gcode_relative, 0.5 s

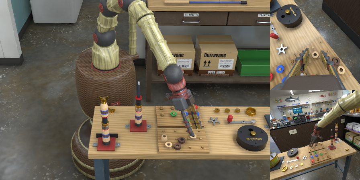R 770 199 69, 36 26 -89, 61 -79 1, 44. Base. Camera 1798 -462 1153, -76 28 -59, 34 94 0

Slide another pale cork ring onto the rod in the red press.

G91 G1 X-1.4 Y-1.4 Z-25.4
